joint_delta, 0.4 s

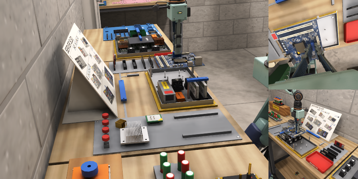R joints 43 13 7 115 -2 52 -34, 363 -241 154, 0 1 -100, 0 -100 -1, 11. Torso joints 370. Base. Camera 643 953 511, -7 -91 -40, -99 10 -6

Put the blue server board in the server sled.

R577611487384487502415489
